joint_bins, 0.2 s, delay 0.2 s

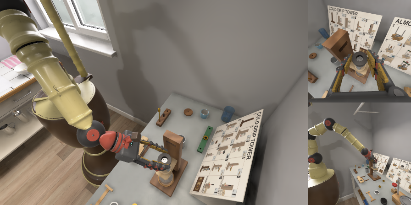R joints 20 -2 60 82 -92 -33 -122, 695 -76 260, 68 34 -65, 44 -90 -1, 52. Torso joints 258. Base. Camera 827 -278 838, -39 56 -74, 87 49 -8

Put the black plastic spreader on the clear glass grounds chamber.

128 128 129 127 130 128 126 83 128 128 128 128
